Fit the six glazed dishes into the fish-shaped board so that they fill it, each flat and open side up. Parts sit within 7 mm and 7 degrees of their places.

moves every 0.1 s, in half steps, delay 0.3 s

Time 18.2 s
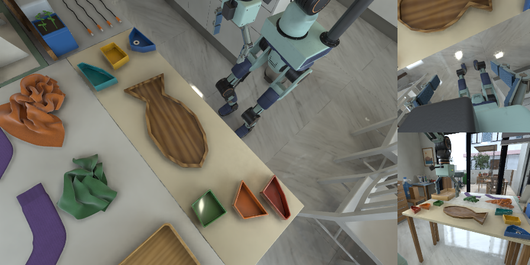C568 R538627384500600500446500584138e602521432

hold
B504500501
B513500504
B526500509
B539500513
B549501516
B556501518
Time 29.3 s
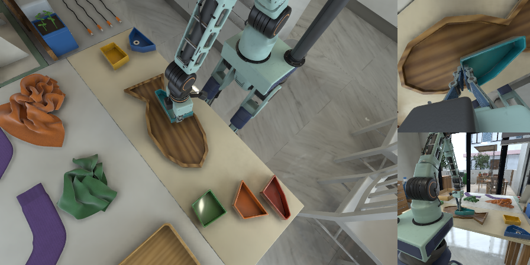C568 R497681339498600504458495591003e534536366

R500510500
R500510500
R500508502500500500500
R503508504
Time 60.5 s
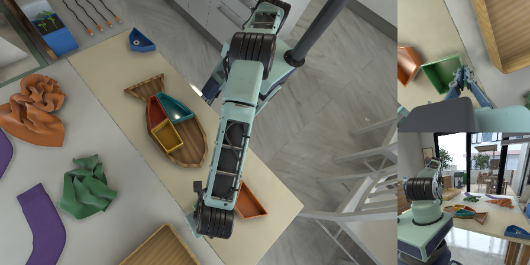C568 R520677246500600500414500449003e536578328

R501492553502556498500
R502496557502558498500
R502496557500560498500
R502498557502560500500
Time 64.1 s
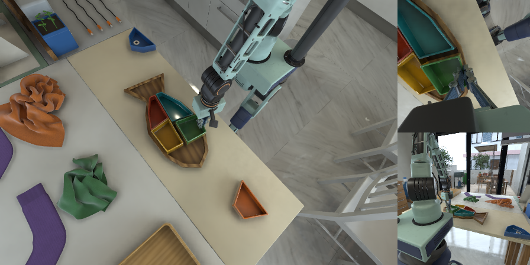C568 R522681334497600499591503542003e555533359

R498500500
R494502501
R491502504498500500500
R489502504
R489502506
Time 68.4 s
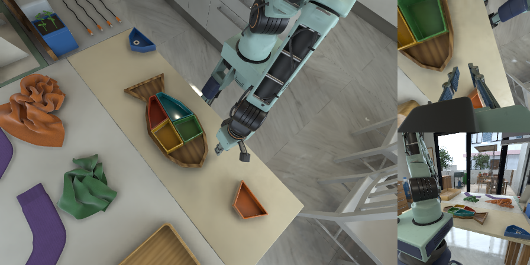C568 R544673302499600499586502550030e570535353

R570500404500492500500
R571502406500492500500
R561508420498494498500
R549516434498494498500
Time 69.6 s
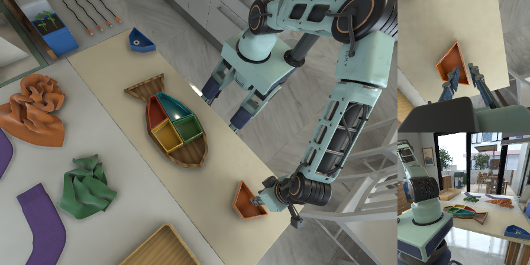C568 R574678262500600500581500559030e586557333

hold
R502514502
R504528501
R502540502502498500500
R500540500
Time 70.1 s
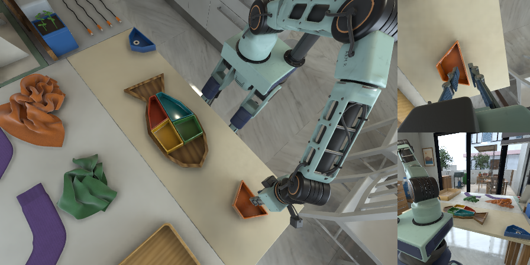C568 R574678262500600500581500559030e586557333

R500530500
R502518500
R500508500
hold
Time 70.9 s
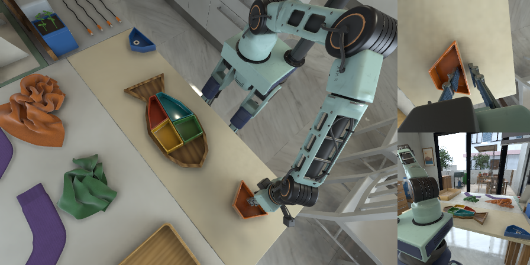C568 R574688262500600500580500559030e586563329

hold
hold
hold
hold
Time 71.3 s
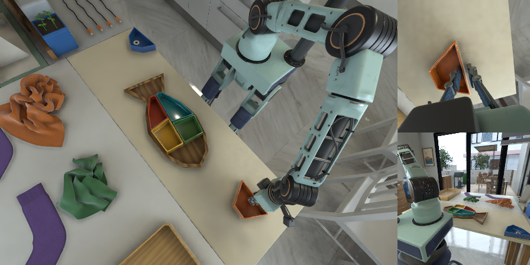C568 R574688263500600500580500559015e586563329

R500490500
R500474500
R500456500
R500444500
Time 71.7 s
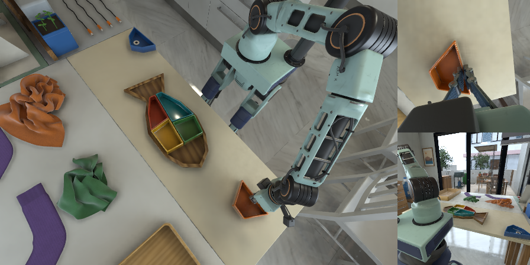C568 R574688263500600501581499559003e586563329

R493440507500498500500
R481448522500494500500
R462458539500486500500
R445472558500480500500
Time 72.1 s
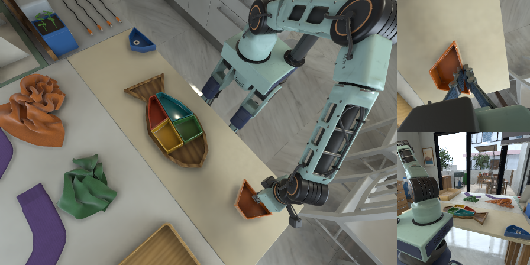C568 R574678263500600500580499560003e586558332

R430484575500476500500
R420492587500470502500
R413496593502468502500
R411498595502468500500
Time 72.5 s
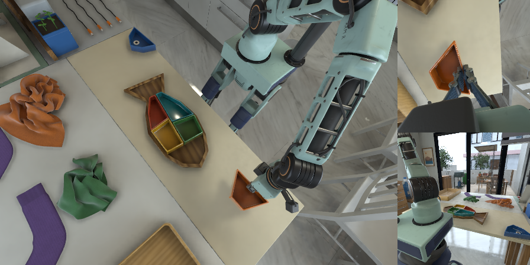C568 R565671273501600499573500569003e581548339

R412500597502466500500
R412500597500466502500
R411498595500468502500
R413498595502468500500
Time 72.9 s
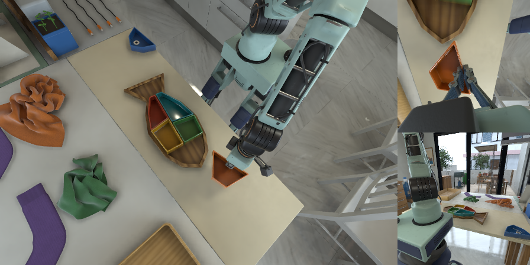C568 R545670293500600499553501585003e570538349

R412500597502466500500
R412500597500466502500
R413498595500468502500
R413498595500468500500
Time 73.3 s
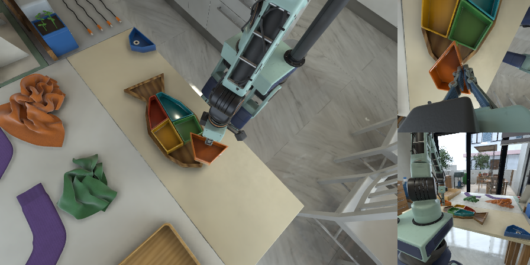C568 R525670314500600499530501595003e558532359

R413500593500468500500
R412500597500466500500
R413498595500466502500
R413498595500468502500
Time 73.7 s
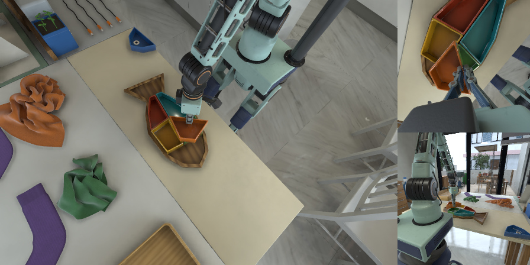C568 R506670335501600498505502600003e546530369

R411500595500468502500
R411500595500466500500
R413500595500466500500
R413498595500468502500
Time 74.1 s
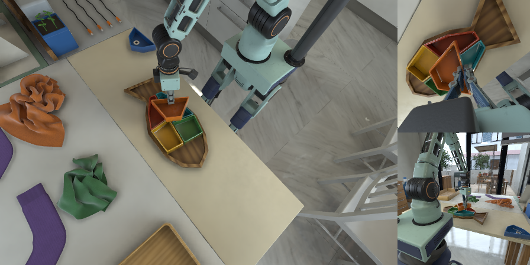C568 R486670356501600498480502598003e535530379

R420502587500470502500
R434510573500474500500
R452516551500482500500
R471518532500490502500
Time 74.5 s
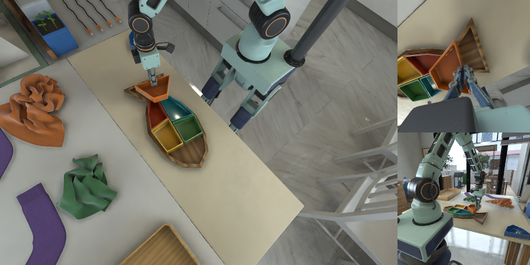C568 R466670377501600498456502590003e524534389

R485524517500494502500
R495536505
R500538500
R502524498
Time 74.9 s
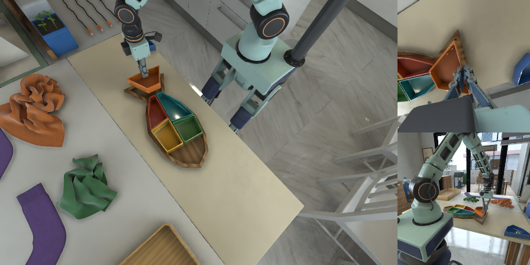C568 R457674387501600498445502584003e515539395

R502510500
hold
R500500500
hold
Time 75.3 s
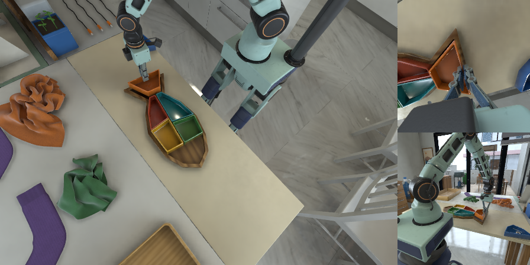C568 R457681388501600498445502583003e510543394

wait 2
R501500496
R503500491498500500500
R504502487498500502500
R503502491
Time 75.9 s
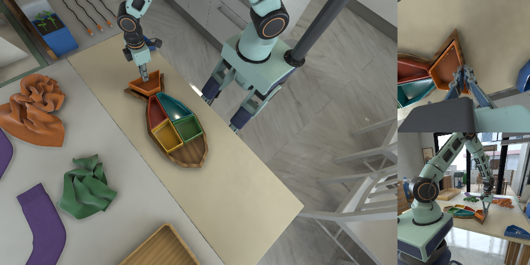C568 R457681388501600498445502583003e510543394

R501506496
R500508498
R498510500
R498510500
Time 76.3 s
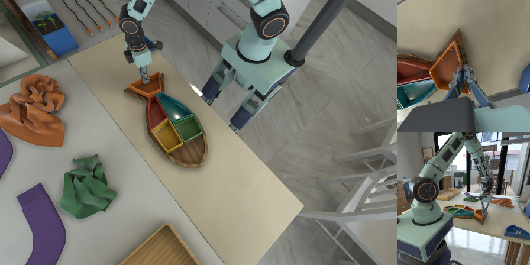C568 R457682385500600498445502583003e510543393

R500510500
R500510500
R500510500
R500508500
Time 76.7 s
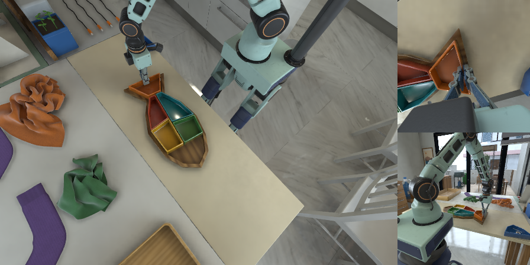C568 R457685385500600498445502583003e509544393

R500498500
hold
hold
hold
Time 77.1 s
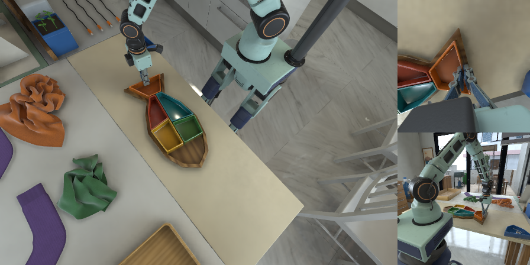C568 R457686385500600498445502583003e508545393

hold
hold
R500500500500500500524
hold
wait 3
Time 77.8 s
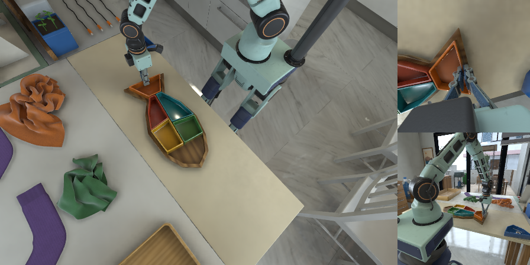C568 R457686385500600498445502583004e508545393

hold
R500496502
R500484500
R500472500
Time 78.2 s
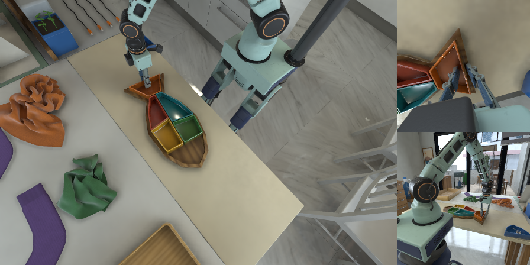C568 R457686385500600498445502583029e508545393

R502464500
R497460509500504500500
R490464526500510500500
R482472550500520500500
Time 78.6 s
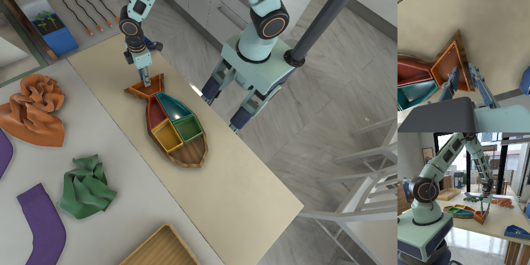C568 R457682386500600498445502583030e510543394

R476480573500528500500
R471488590502536500500
R466496608502544498500
R463500614502546500500
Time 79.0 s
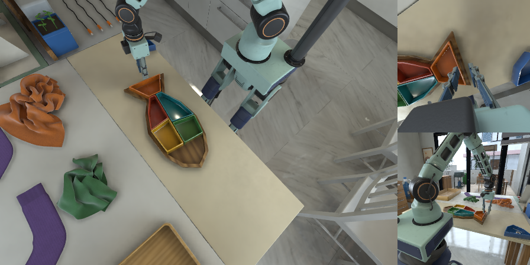C568 R455675391500600498452502588030e514540396

R462502620502548500500
R467504610502544500500
R473512588502536500500
R479520565502526502500
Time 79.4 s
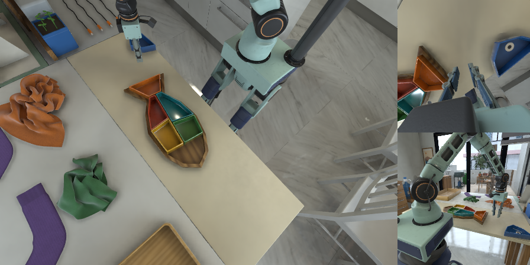C568 R448673414500600498481502598030e510543404

R487522539502516502500
R493518519502508502500
R497510509
hold
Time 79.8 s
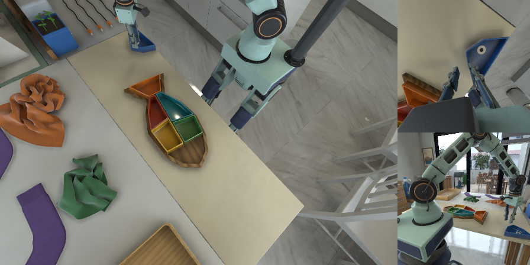C568 R441676434500600499510501600030e503549411

R500502500500500500500
hold
hold
hold
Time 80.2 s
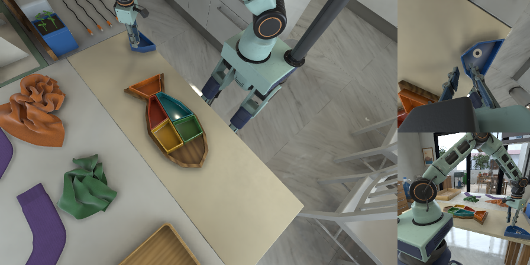C568 R440678437500600500513500599030e502551412

R500512498
R500528498
R498540500
R500542500
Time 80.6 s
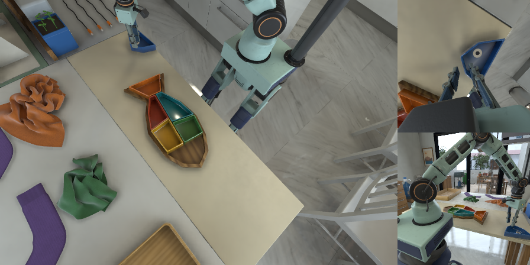C568 R440679437500600500513500599030e502551412

R500532500
R500518500
R498506500502500502500
R500502500
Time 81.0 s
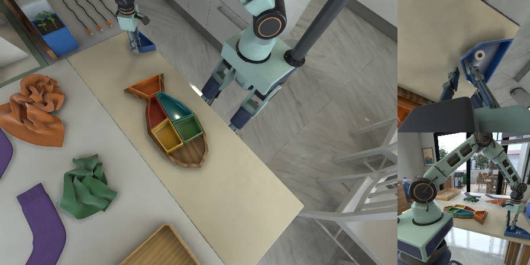C568 R440687436500600499513500599030e498556413

R500500500500500500500
hold
hold
R500500500500500500470
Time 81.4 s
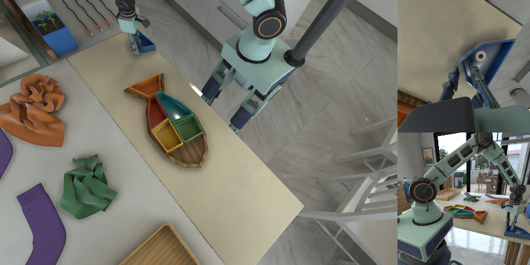C568 R440689436500600500513500599030e497557412

hold
hold
hold
hold
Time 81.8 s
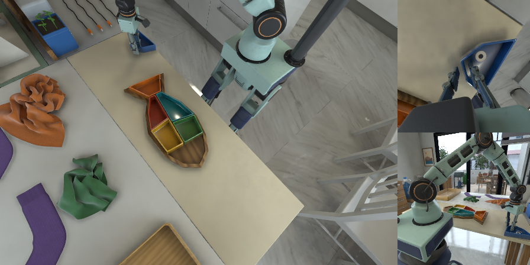C568 R440689437500600500514500599028e497557413

hold
R500498500
R500482500
R500464500
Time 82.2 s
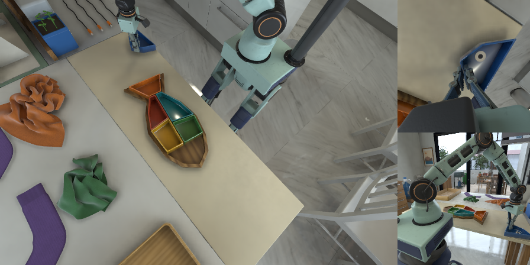C568 R440689437500600500514500599003e497557413

R500446500
R503440495
R509444484500496500500
R519452468502490500500
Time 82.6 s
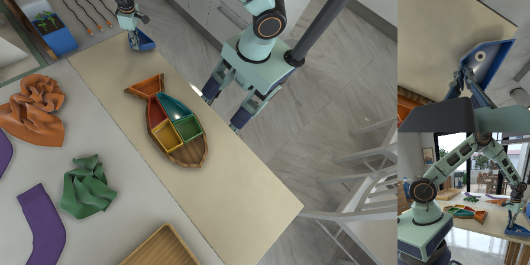C568 R440683437500600500514500599003e499555412

R533466447502484500500
R544476427502480498500
R553488411500476498500
R559496400500474498500
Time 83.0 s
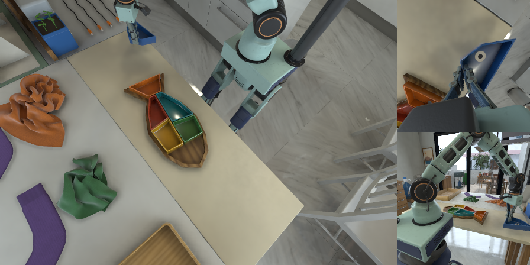C568 R443672432499600500508500600003e506547409

R563500395502472500500
R561498398502470500500
R563498395500470498500
R561498398500472498500
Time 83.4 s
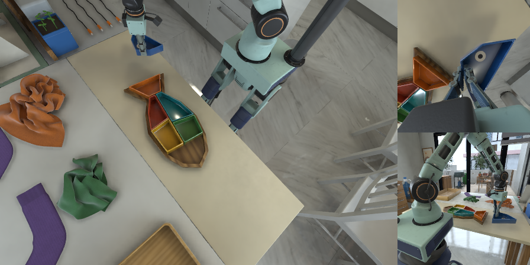C568 R456670411499600501489499599003e515538402

R563500395500472498500
R563498397502472500500
R563498397500472500500
R563498395500472500500
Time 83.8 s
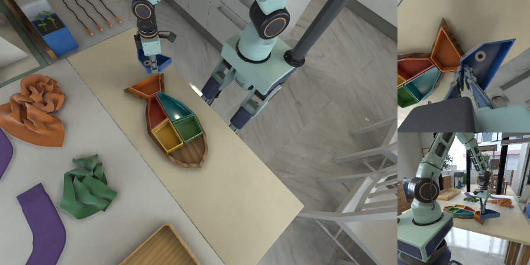C568 R470670388499600501467499594003e524533393

R561500398500470500500
R561498398500470498500
R563498395500472498500
R561498396500472500500
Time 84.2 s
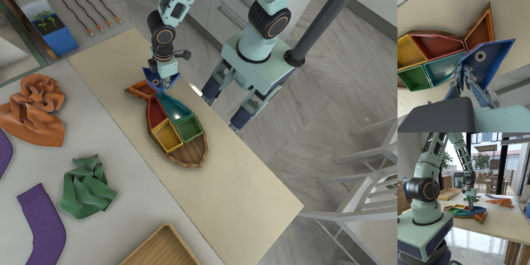C568 R484670365498600502447498585003e532530385

R563500395500472502500
R561500398500472500500
R563498395500470500500
R561498396500472500500
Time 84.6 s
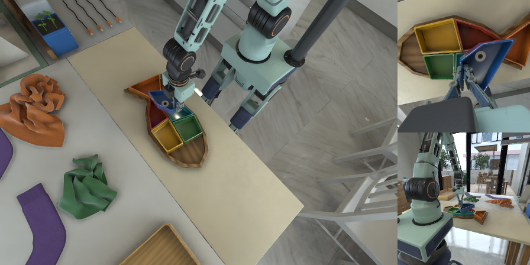C568 R498670343498600502430497571003e538530377

R563500395500472502500
R559500400500472500500
R552506414498476500500
R541514432498480500500
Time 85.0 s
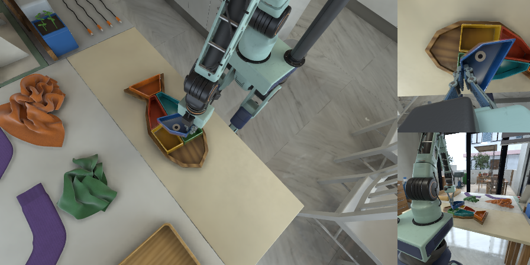C568 R512670319498600502416497554003e542532367

R526518455498486500500
R515520473498492500500
R506530489
R502540498500500502500
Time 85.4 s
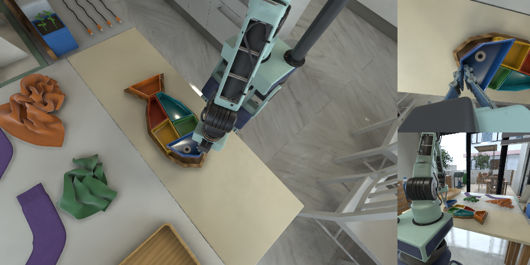C568 R523672302497600502408497538003e545537357

R500532502
R500516500
R498504500
R498502500
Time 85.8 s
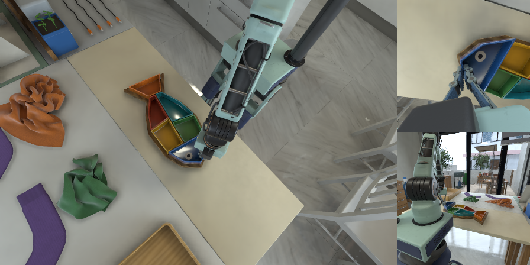C568 R524680300497600501407497537003e544541352

hold
hold
hold
R500500502
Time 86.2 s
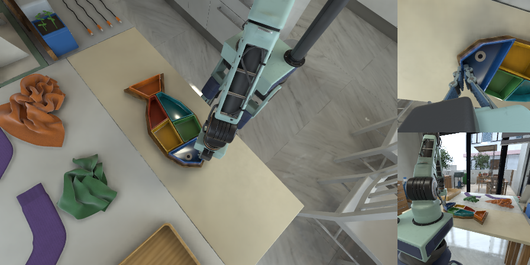C568 R524681300497600501407497537003e544543350

R499502506
R498502511500500500500
R496502511
R497504509
R501508504
R500510500
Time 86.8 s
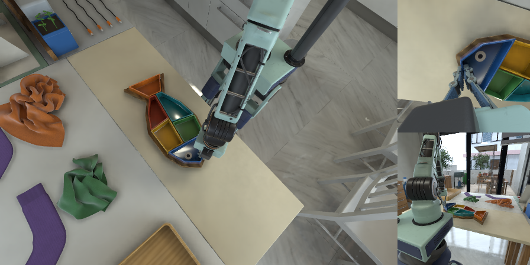C568 R524682301497600501407497537003e543543351

R500510500
R500510500
R500510500
R500510500
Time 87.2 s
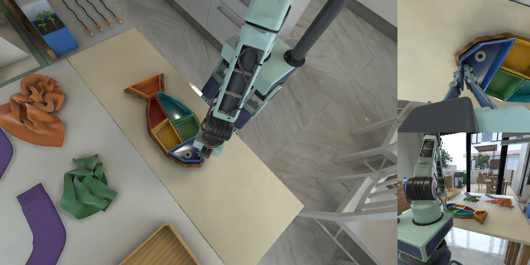C568 R524684302497600501407497537003e543543350

R500508500
R500498500
hold
hold
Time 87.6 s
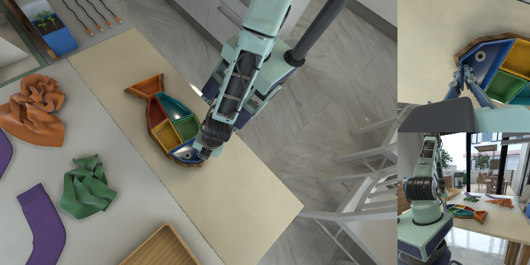C568 R523686302497600501407497537003e542545349

hold
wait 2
R500500500500500500524
hold
hold
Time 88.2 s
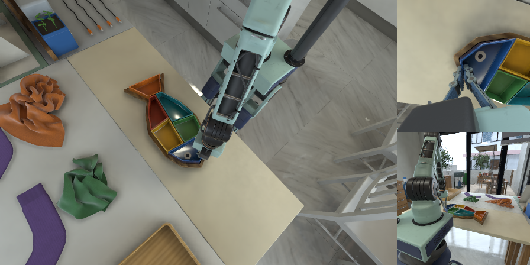C568 R523686302497600501407497537003e542544349

hold
hold
hold
R500496500
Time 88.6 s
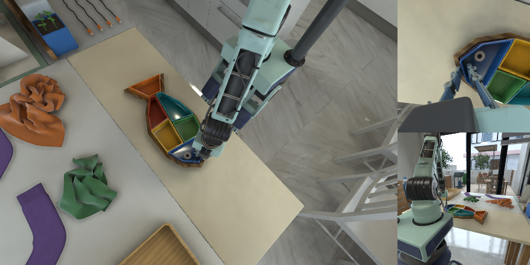C568 R523686302497600501407497537027e542544349

R500480500
R500460502
R502436502
R507422507
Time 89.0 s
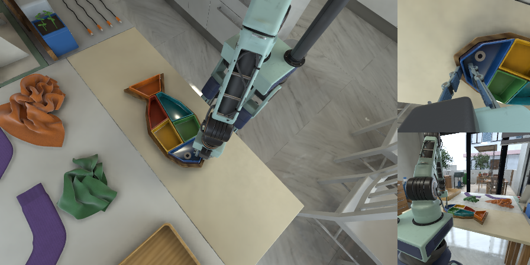C568 R523685302497600501407497537029e542544349

R517412515
R529416523
R535426528
R534442529
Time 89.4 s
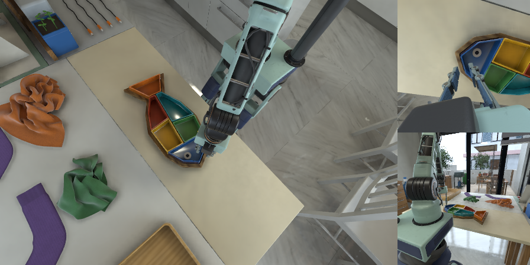C568 R524672302497600501407497537030e546537357

R526462522
R514480512
R505492503
hold
